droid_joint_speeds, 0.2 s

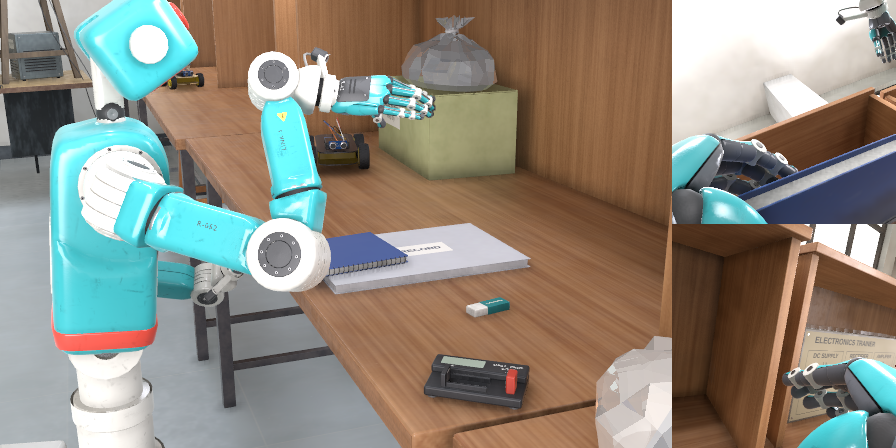R joints 70 37 -7 129 20 -112 73, 380 -221 302, 79 23 -57, 52 -75 41, 63, tips 10 -8 81, 14 69 82, 3 70 83, -8 70 80, -19 69 68. L joints -16 24 -1 100 -12 60 43, 286 126 22, 74 -67 -2, -2 0 -100, 31, tips 9 -10 82, 14 -51 83, 2 -51 82, -9 -52 80, -18 -53 72. Torso joints 331. Camera 9 -1139 456, 28 92 -29, 95 -30 -3

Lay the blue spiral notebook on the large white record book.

[0.00, 0.00, 0.00, 0.01, 0.00, -0.01, 0.00, 0.00, 0.000, 0.000, 0.000, 0.000, 0.000, 0.000, 0.000, 0.000, 0.000, 0.000, 0.000, 0.000, 0.000, 0.000, 0.000, -0.97, -0.25, 0.12, 1.24, -0.23, -1.18, -0.35, 0.51, 0.000, 0.000, 0.000, 0.000, 0.000, 0.000, 0.000, 0.000, 0.000, 0.000, 0.000, 0.000, 0.000, 0.000, 0.000, 0.000]
